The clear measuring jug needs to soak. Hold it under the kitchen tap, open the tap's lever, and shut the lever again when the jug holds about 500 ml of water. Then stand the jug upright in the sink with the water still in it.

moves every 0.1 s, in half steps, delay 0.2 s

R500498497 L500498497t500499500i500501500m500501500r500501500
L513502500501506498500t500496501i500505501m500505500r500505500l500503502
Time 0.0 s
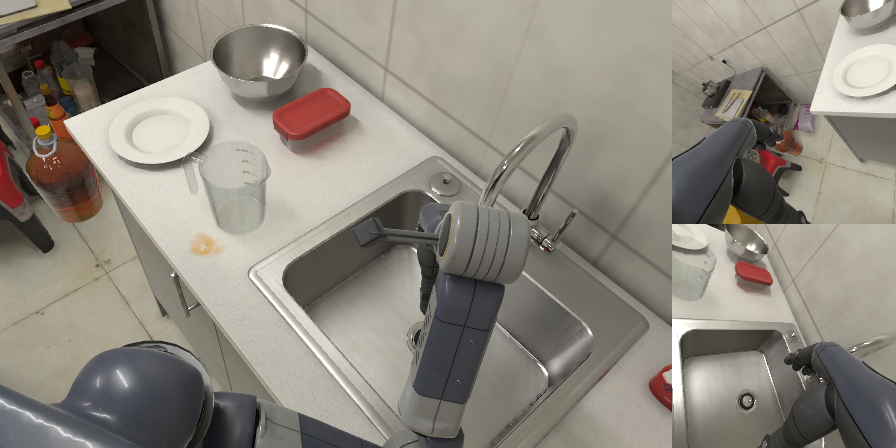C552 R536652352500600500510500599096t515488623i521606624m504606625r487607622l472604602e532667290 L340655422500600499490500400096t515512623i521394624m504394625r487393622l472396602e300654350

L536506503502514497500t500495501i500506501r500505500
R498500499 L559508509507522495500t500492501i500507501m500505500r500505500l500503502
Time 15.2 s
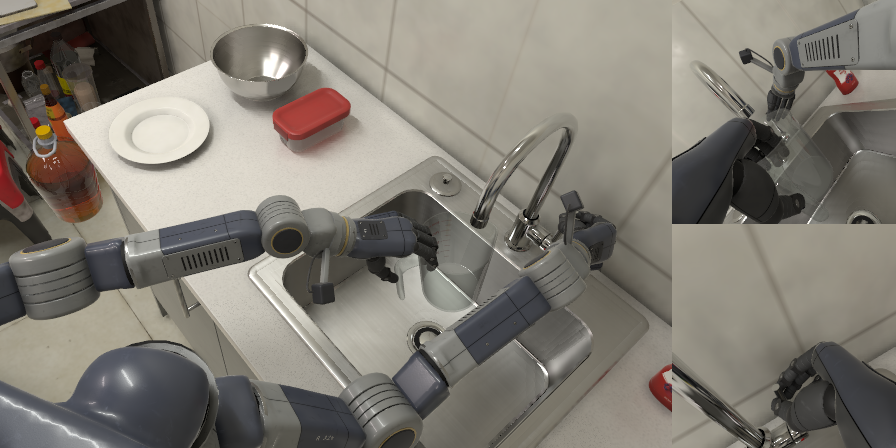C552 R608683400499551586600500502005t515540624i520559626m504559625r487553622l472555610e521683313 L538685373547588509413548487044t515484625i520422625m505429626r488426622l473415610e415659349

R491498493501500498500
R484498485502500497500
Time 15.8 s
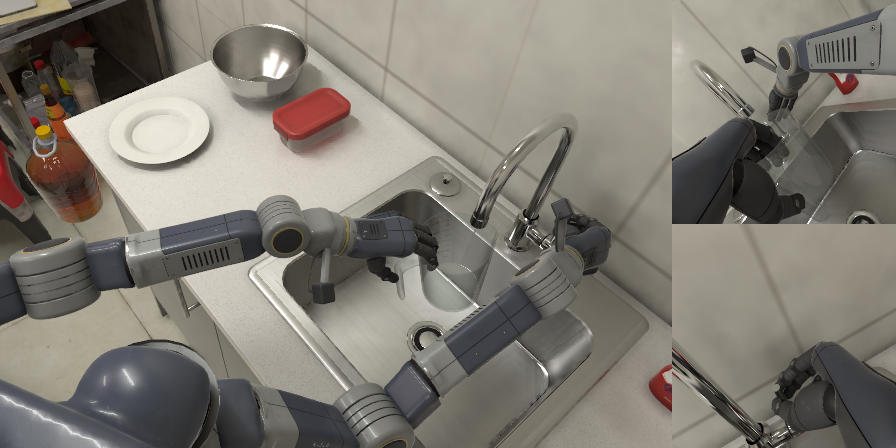C552 R605683397501549587600496502005t515540624i521559625m504560626r487553622l472555610e518687311 L538685373547588509413548487044t515484625i520422625m505429626r488426622l473415610e415659349

R472514478505498494500
R483508486i499487495m501487494
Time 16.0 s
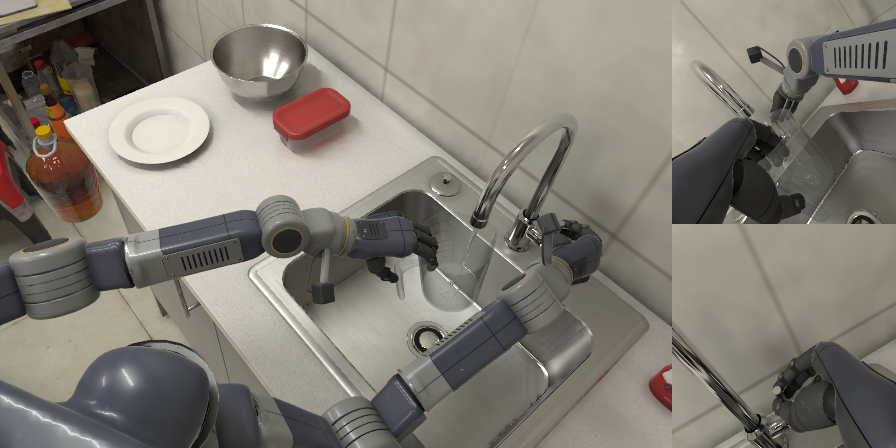C552 R602684394503546589600492501005t514540624i521558625m504561626r487553622l472555610e514692308 L538685373547588509413548487044t515484625i521422625m505429626r488426622l473415609e415659350

R489504491 Li499520496l498503500
hold
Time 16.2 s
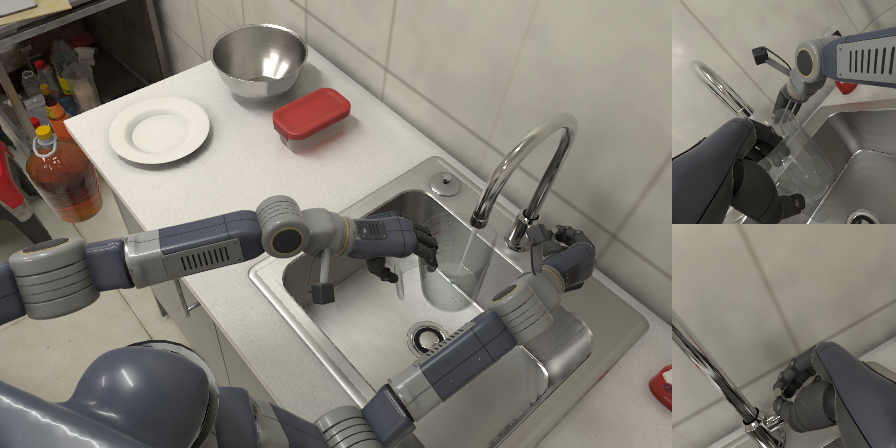C552 R600685393503545589599490501005t513540624i522558625m504562627r487553622l472555610e511696306 L538685373547588509413548487044t515484625i522422626m505429626r488426622l473415609e415659349

hold
R494500495 Ll499503501
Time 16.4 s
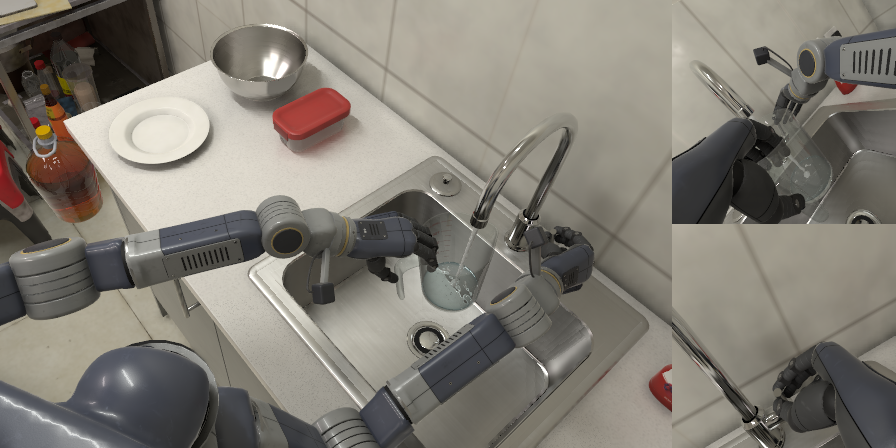C552 R600686393503545589599490501005t513540624i522558625m504562627r487553622l472555610e510696306 L538685373547588509413548487044t515484625i521422625m505429626r488427622l472416609e415659349

Rt506521491i498488496
hold
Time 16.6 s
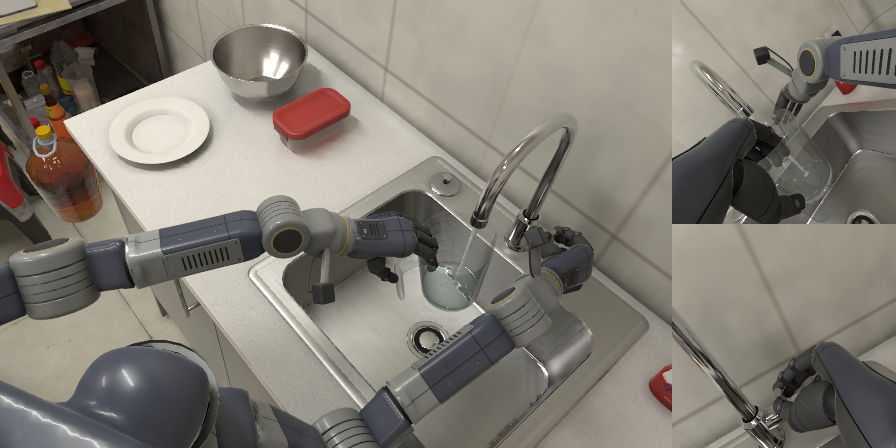C552 R600686392503545589599490501005t513540624i522558625m504562627r487553622l472555610e510696306 L538685373547588509413548487044t515484625i521422625m505429626r488427622l472416609e415659349

hold
Ll500502500
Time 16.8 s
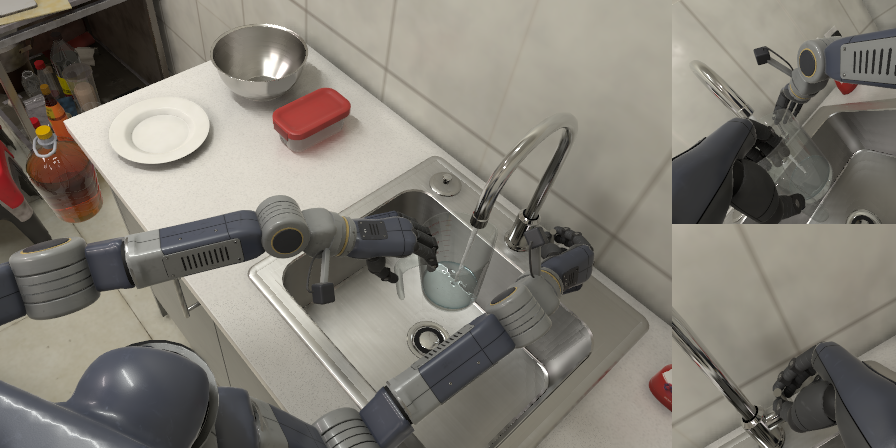C552 R600686392503545589599490502006t513540624i521558625m504562627r487553622l472555610e510696306 L538685373547588509413548487044t515484625i521422625m505429626r488427622l472416610e415659349

hold
hold
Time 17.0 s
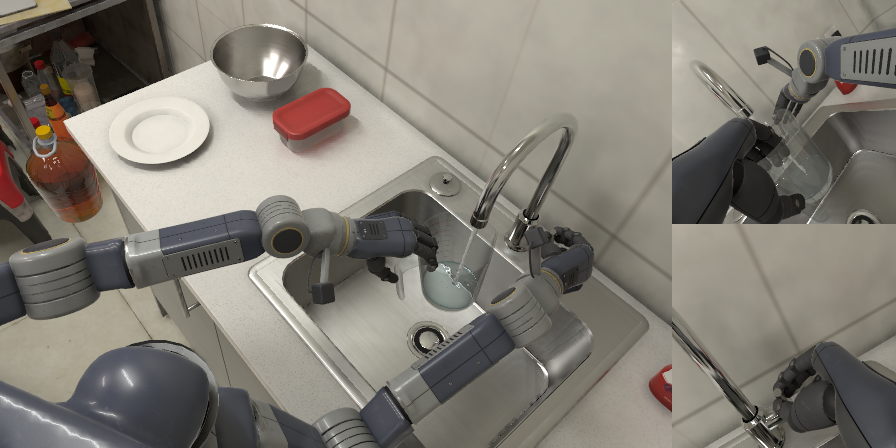C552 R600686392503545589599490502006t513540624i521558625m504562627r487553622l472555610e510696306 L538685373547588509413548487044t515484625i521422625m505429626r488427622l472416610e415659349

Rt507521491m500485493
hold
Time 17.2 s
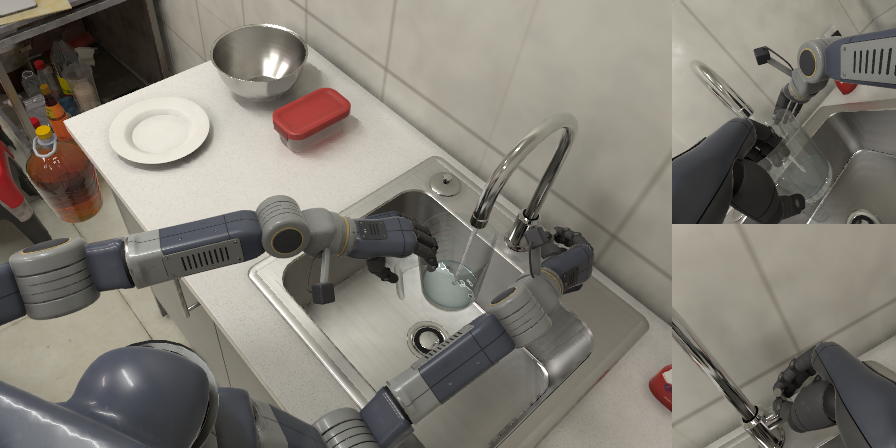C552 R600686392503545589599490502006t513540624i521558625m504562627r487553622l472555610e510696306 L538685373547588509413548487044t515484625i521422625m505429626r488427622l473416609e415659349

hold
hold
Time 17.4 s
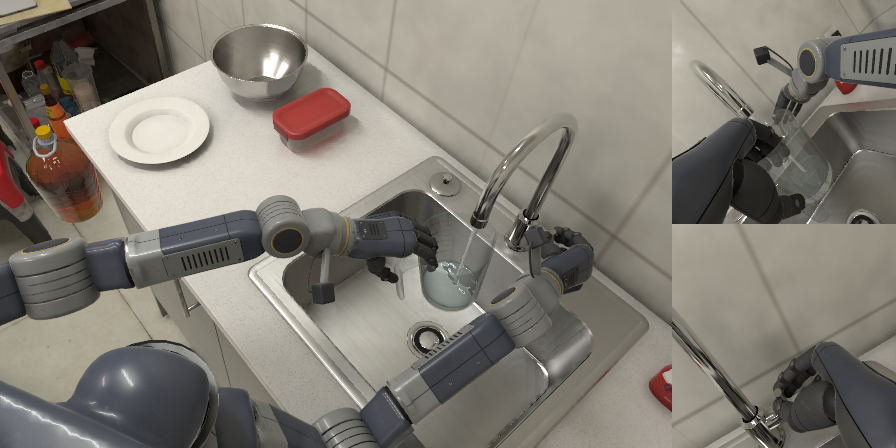C552 R600686392503545589599490502006t513540624i521558625m503562626r487553622l472555610e510696306 L538685373547588509413548487044t515484625i521422625m505429626r488427622l473416609e415659349

hold
hold
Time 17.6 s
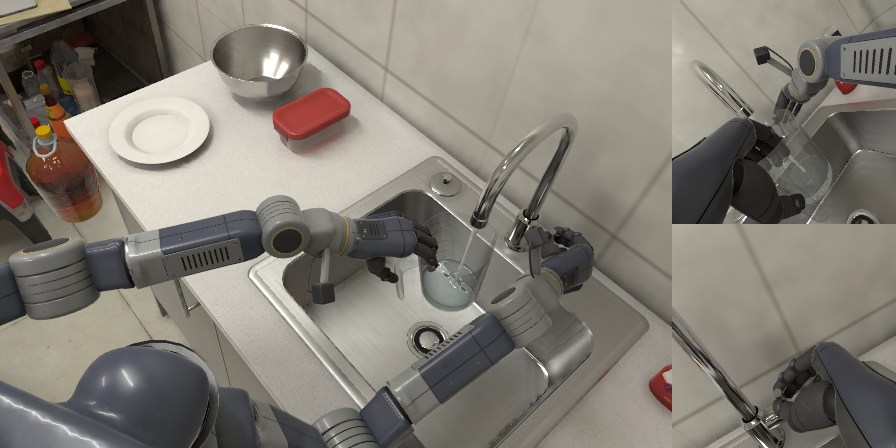C552 R600686392503545589599489502006t513539624i521558625m503562626r487553622l472555610e510696306 L538685373547588509413548487044t515484625i521422625m505429626r488427622l473416609e415659349

hold
hold
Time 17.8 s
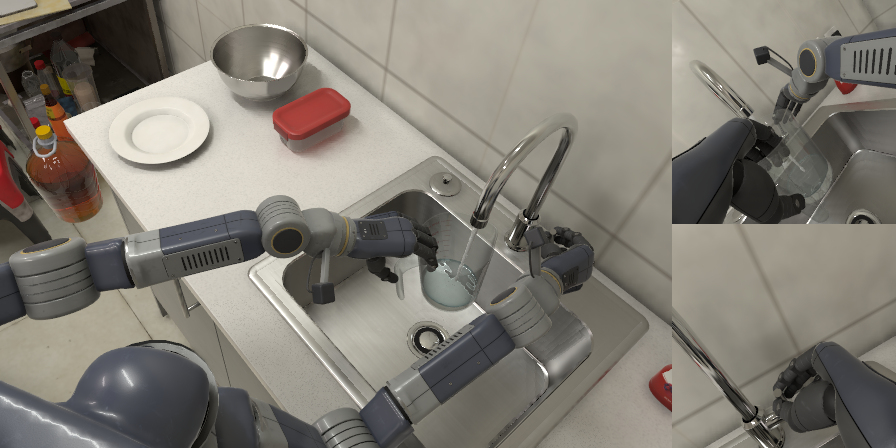C552 R600686392503545589599489502006t513539624i521558625m503562626r487553622l472555610e510696306 L538685373547588509413548487044t515484625i521422625m505429626r488427622l473416609e415659349

hold
Lt502453482m500519493l499503501
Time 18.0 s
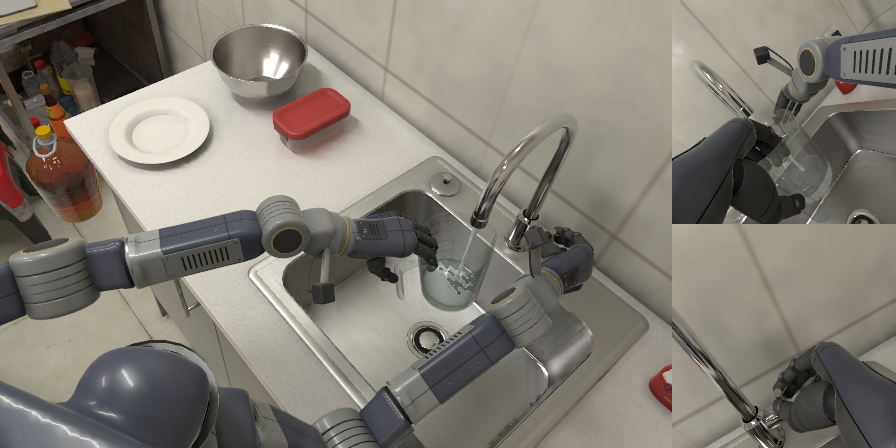C552 R600686392503545589599489502006t513539624i521558625m503562626r487553622l472555610e510696306 L538685373547588509413547487044t515484625i521422625m505429626r488427622l473416609e415659349

hold
hold
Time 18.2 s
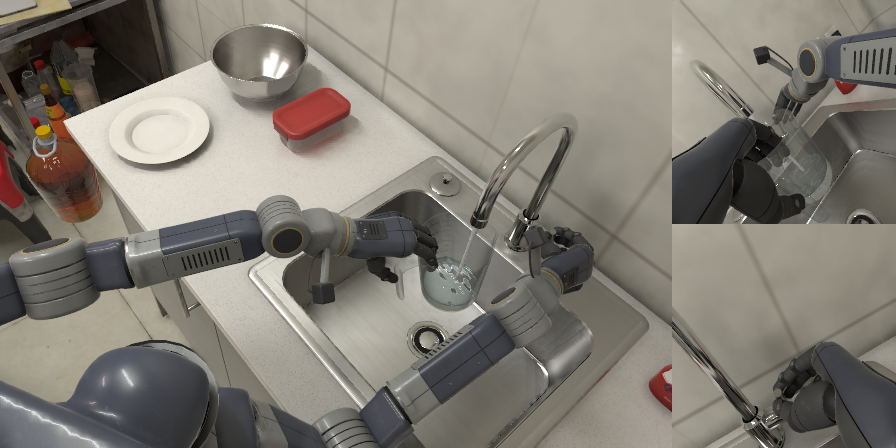C552 R600686392503545589599489502006t513539624i521558625m503562626r487553622l472555610e510696306 L538685373547588509413547487044t515484625i521422625m505429626r488427622l473416609e415659349

Rt508521491m502485493 Lt502453481l499501500
hold
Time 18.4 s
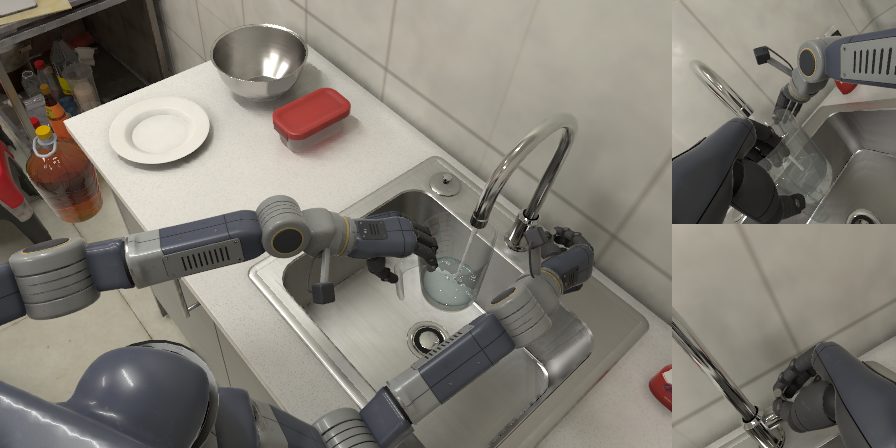C552 R600686392503545589599489502006t513539624i521558625m503562626r487553622l472555610e510696306 L538685373547588509413547487044t516485625i521422625m505429626r488427622l473416610e415659349

hold
R492500497500500503500
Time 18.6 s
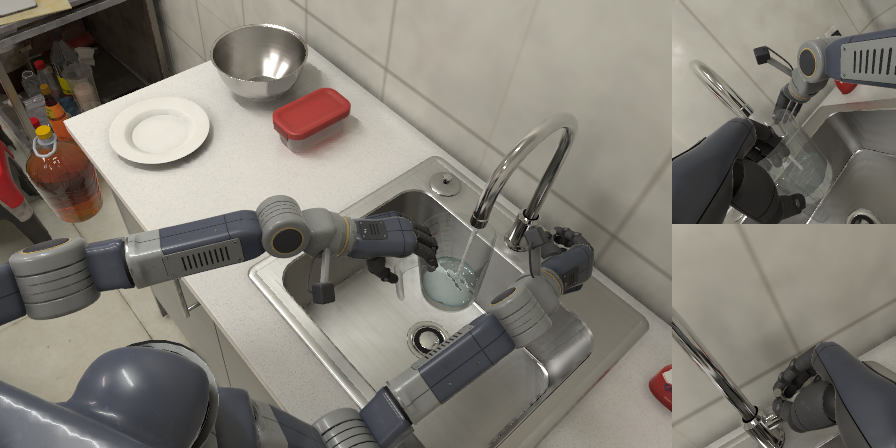C552 R600686392503545589599489502006t514539624i521558625m504562626r487553622l472555610e510696306 L538685373547588509413547487044t516485625i521422625m504429626r488427622l473416609e415659349

Ll500503500
hold
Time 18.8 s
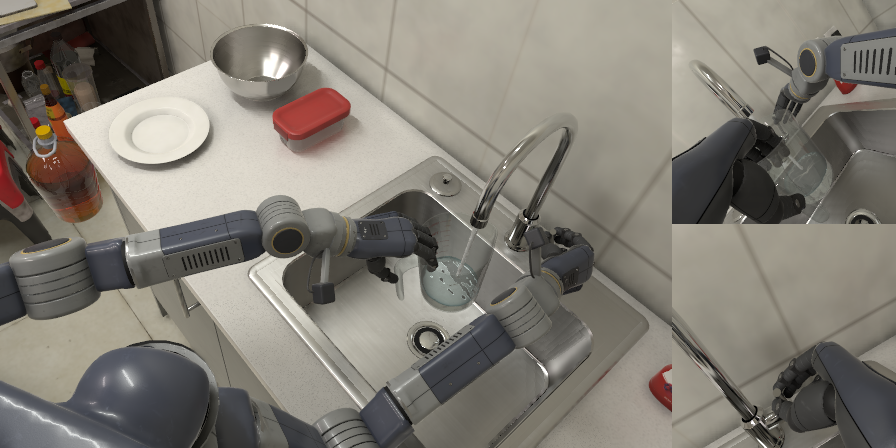C552 R600686392504545589599490501006t514539624i521558625m504562626r487553622l472555610e510696306 L538685373547588509413547487044t516485624i521422625m504429626r488427622l472416609e415659349

hold
hold
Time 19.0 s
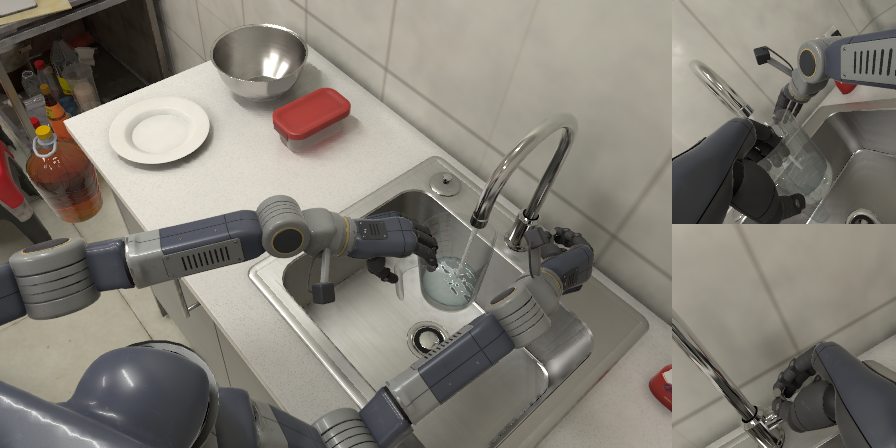C552 R600686392504545589599490501006t514539624i521558625m504562626r487553622l472555610e510696306 L538685373547588509413547487044t516485624i521422625m504429626r488427622l473417609e415659349

hold
hold
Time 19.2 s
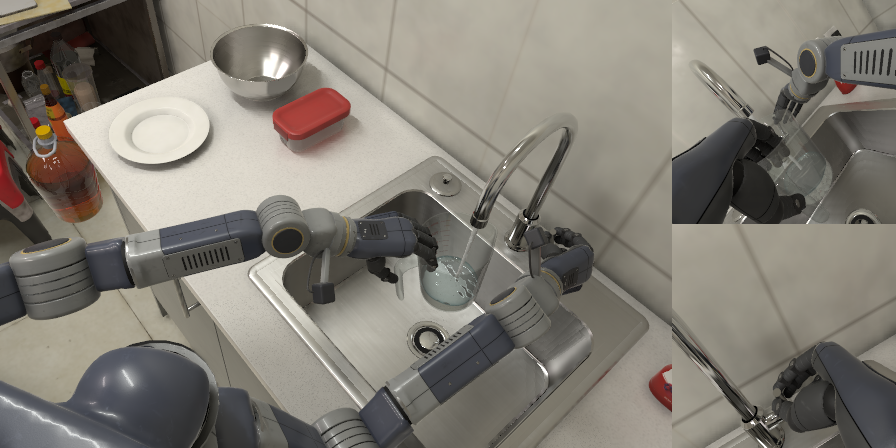C552 R600686392504545589599490501006t514539624i521558625m504562626r487553622l472555610e510696306 L538685373546588509413547487044t516485624i521422625m504429626r488427622l473417609e415659349

Rt508521491m500484492
hold
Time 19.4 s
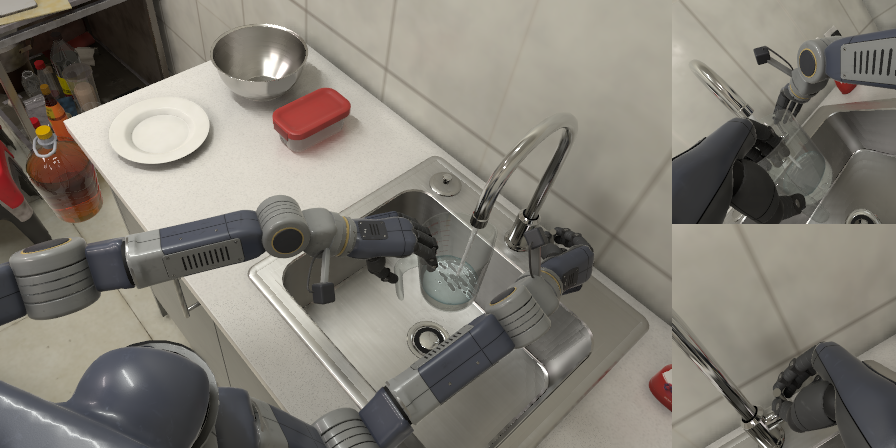C552 R600686392504545589599490501006t514539624i521558625m504562626r487553622l472555610e510696306 L538685373546588509413547487044t516485624i521422625m504429626r488427622l473417609e415659349

hold
hold
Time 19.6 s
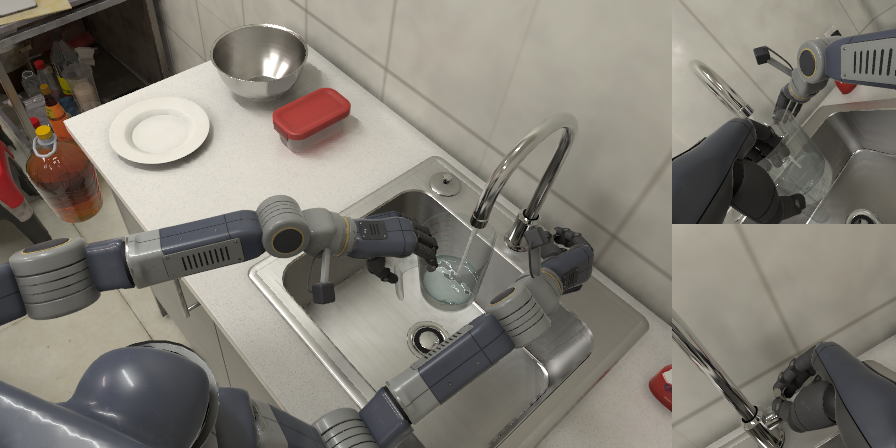C552 R600686392504545589599490501006t514539624i521558625m503561626r487553622l472555610e510696306 L538685373546588509413547487044t516485624i521422625m504429626r488427622l473417609e415659349

hold
hold
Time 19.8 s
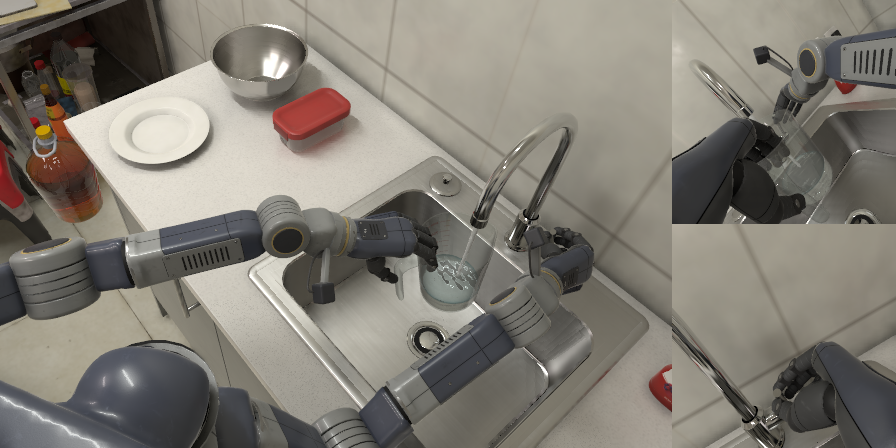C552 R600686392504544589599490501006t514539624i521558625m502561626r487553622l472555610e510696306 L538685373546588509413547487044t516485624i521422625m504429626r488427622l473417609e415659349

hold
hold
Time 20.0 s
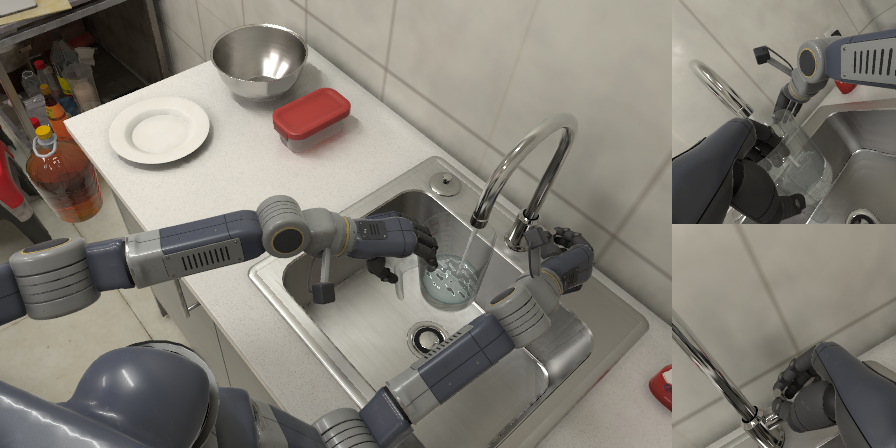C552 R600686392504544589599490501006t514539624i521558625m502561626r487553622l472555610e510696306 L538685373546588509413547487044t516485624i521422625m504429626r488427622l473417609e415659349

hold
hold
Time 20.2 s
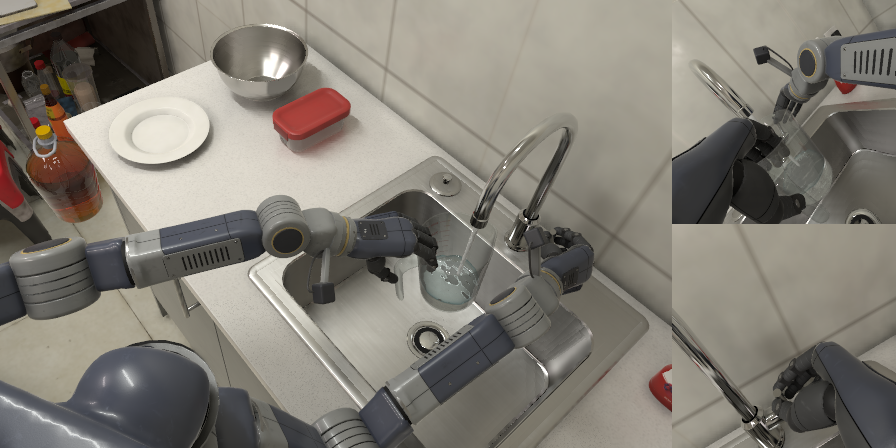C552 R600686392504544589599490501006t514539624i521558625m502561626r487553622l472555610e510696306 L538685373546588509413547487044t516485624i521422625m504429626r488427622l473417609e415659349

hold
Lr500507498l499503501
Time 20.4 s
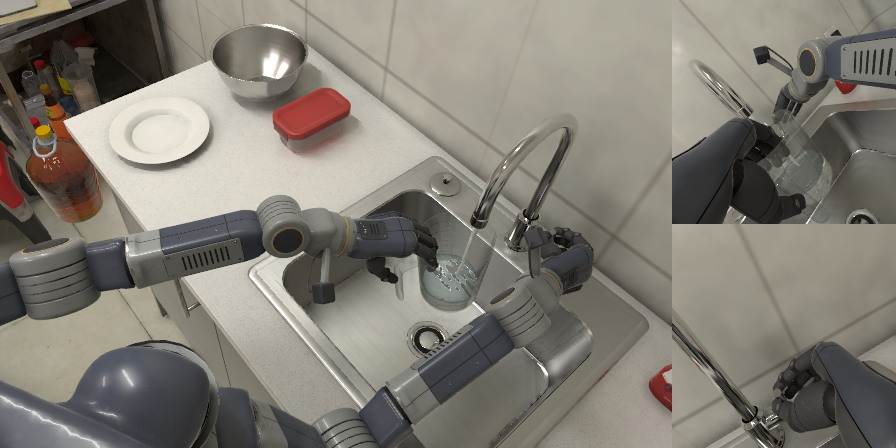C552 R600686392504544590599490501006t514539624i521558625m502561626r487553622l472555610e510696306 L538685373546588509413547487044t516485624i521422625m504429626r488427622l473417609e415659349

hold
hold
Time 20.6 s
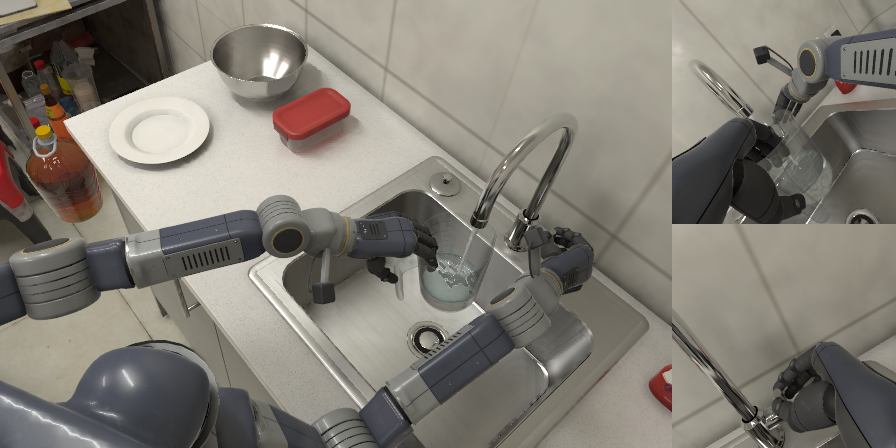C552 R600686392504544590599490501006t514539624i521558625m502561626r487553622l472555610e510696306 L538685373546588509413547487044t516485624i521422625m504429626r488427622l473417609e415659349

hold
Lt501452481r500506499l500501500
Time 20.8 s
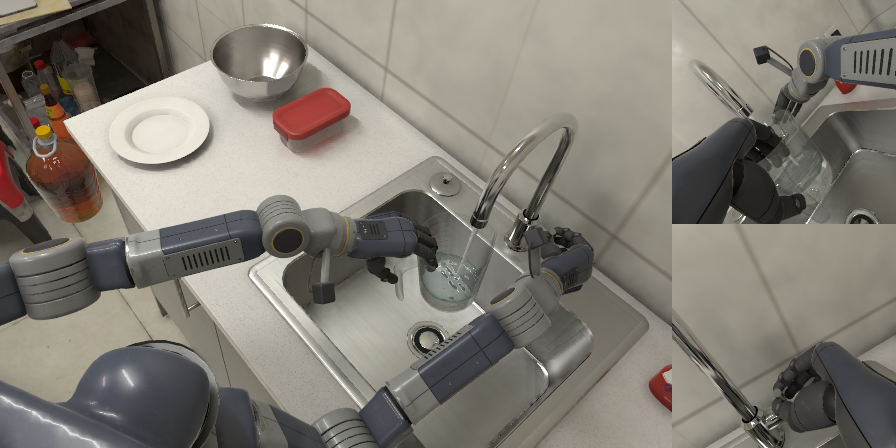C552 R600686392504544590599490501006t514539624i521558625m502561626r487553622l472555610e510696306 L538685373546588509413547487044t516485624i521423625m504429626r488427621l473417610e415659349

L494494495501500496500
hold
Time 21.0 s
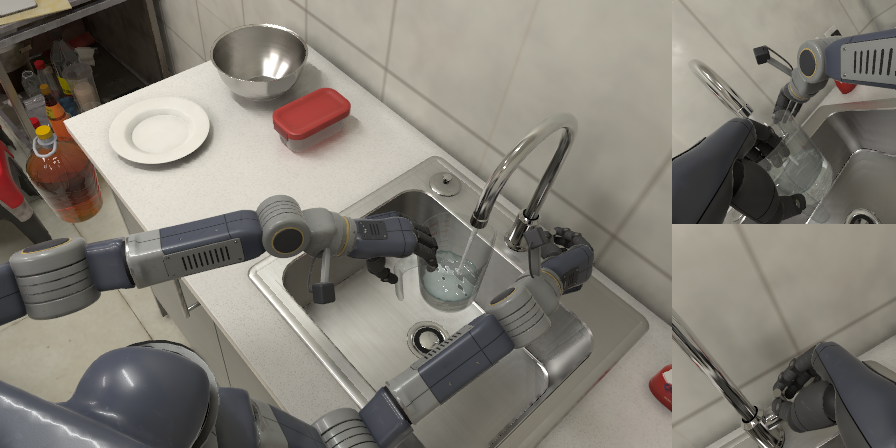C552 R600686392504544590599490501006t514539624i521558625m502561626r487553622l472555610e510696306 L538685373546588509413547487044t516485624i521423625m504429626r488428621l473417610e415659349

hold
Rm503484492
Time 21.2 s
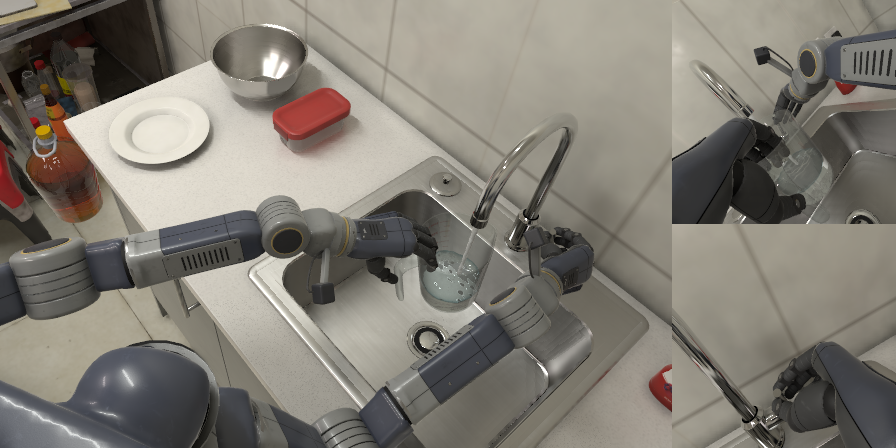C552 R600686392504544590599490501006t514539624i521558625m502561626r487553622l472555610e510696306 L538685373547588509413548487044t516485624i521423625m504429626r488427622l473417609e415659349

L495494496
hold
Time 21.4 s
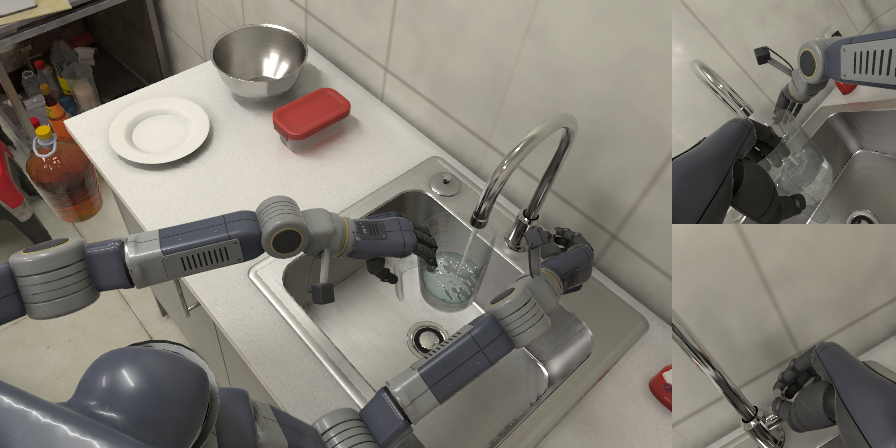C552 R600686392504544589599490501006t514539624i521558625m502561626r487553622l472555610e510696306 L538685373547588509413548487044t516485624i521423625m504429626r488427622l473417609e414659350

hold
hold
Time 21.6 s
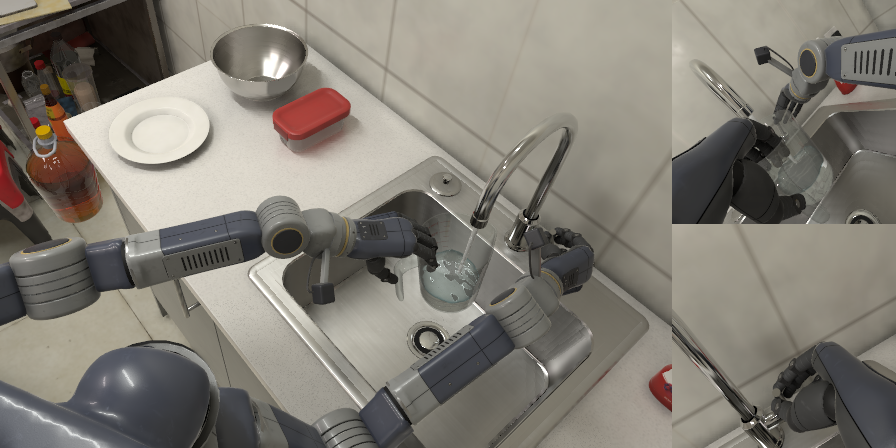C552 R600686392504545589599490501006t515539624i521558626m505561626r487553622l472555610e510696306 L538685373547588509413548487044t516485624i521423625m504429626r488427622l473417609e414659349

hold
hold
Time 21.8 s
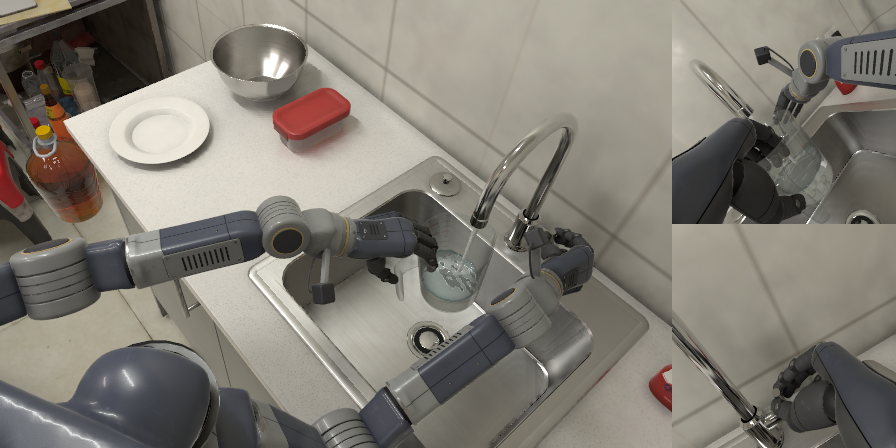C552 R600686392504545589599490501006t515539624i521558626m505561626r487553622l472555610e510696306 L538685373547588509413548487044t516485624i521423625m504429626r488427622l473417609e415659349

hold
hold
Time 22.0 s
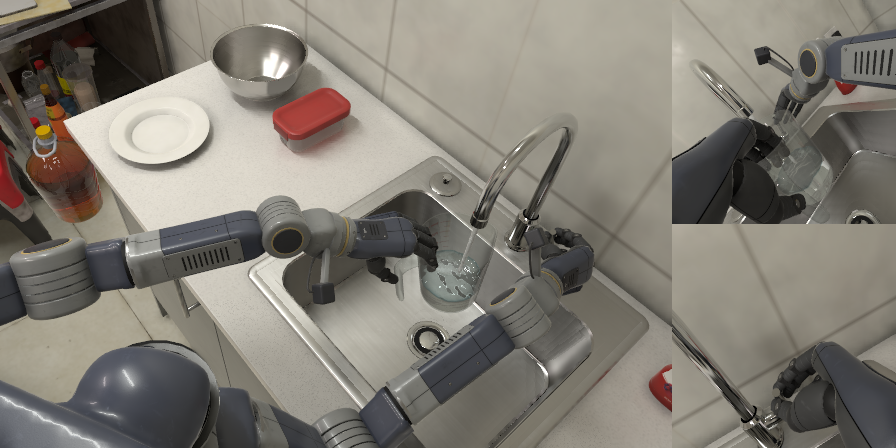C552 R600686392504545589599490501006t515539624i521558626m505561626r487553622l472555610e510696306 L538685373547588509413548487044t516485624i521423625m504429626r488427622l473417609e415659349

hold
hold
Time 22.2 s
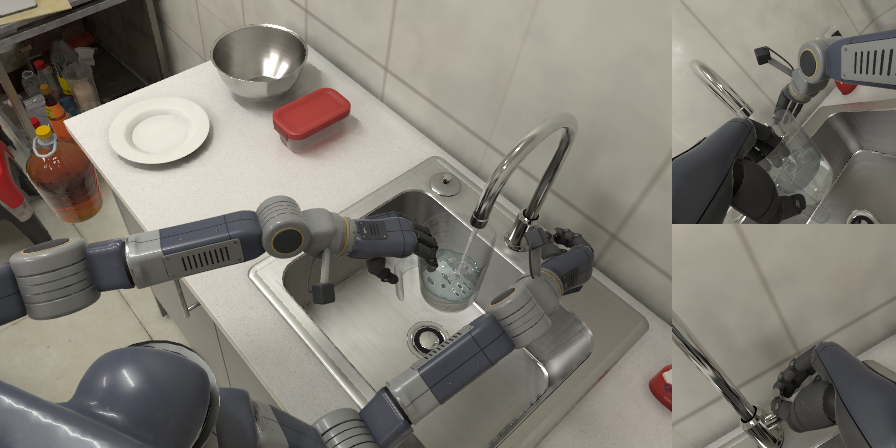C552 R600686392504545589599490501006t515539624i521558626m505561626r487553622l472555610e510696306 L538685373547588509413548487044t516485624i521423625m504429626r488427622l473417609e415659349

Lt500452481m500518492l499502500
hold
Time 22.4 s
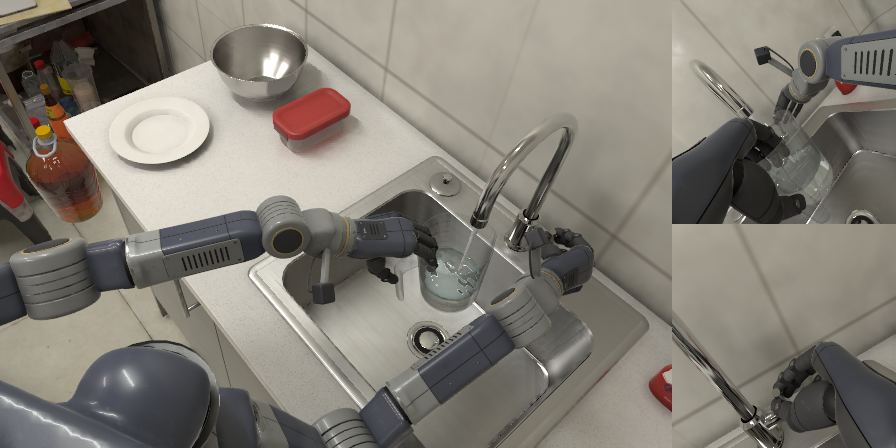C552 R600686392504545589599490501006t515539624i521558626m505561626r487553622l472555610e510696306 L538685373547588509413548487044t516485624i521423625m504429626r488427622l473417609e415659349

hold
Ll500503500
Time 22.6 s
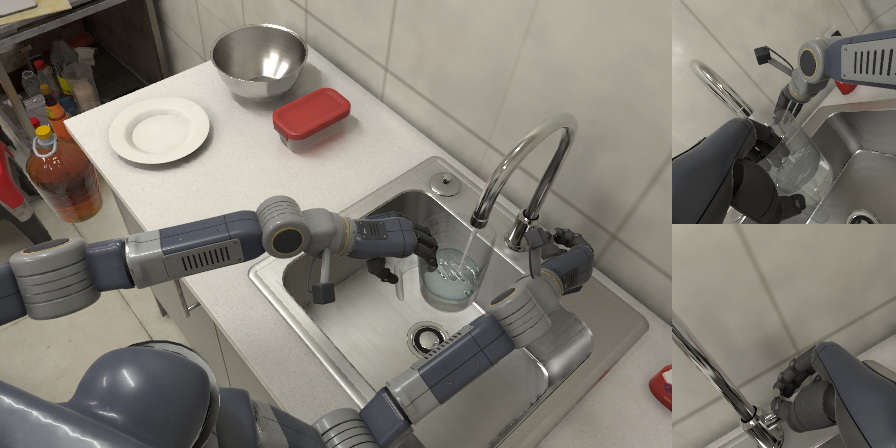C552 R600686392504545589599490501006t515539624i521558626m505561626r487553622l472555610e510696306 L538685373547588509413548487044t516485624i521423625m504429626r488427622l473417609e415659349

hold
hold
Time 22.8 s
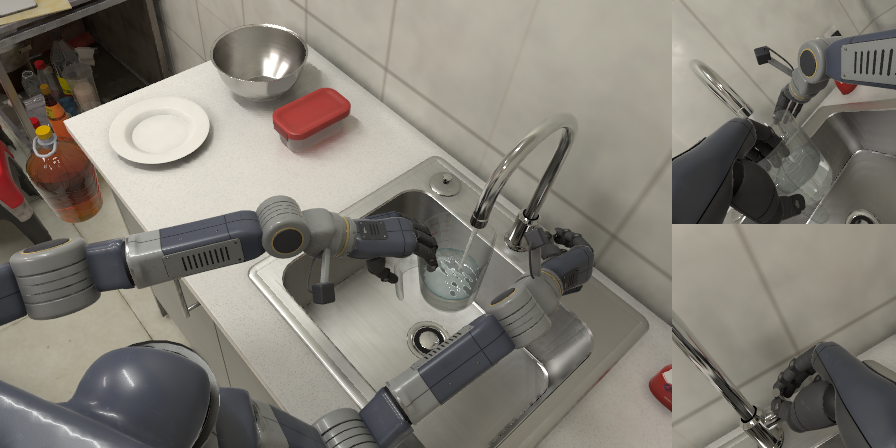C552 R600686392504545589599490501006t515539624i521558626m505561626r487553622l472555610e510696306 L538685373547588509413548487044t515485624i520423625m504429625r488427622l472417609e415659349

Li501520496l500504501
hold
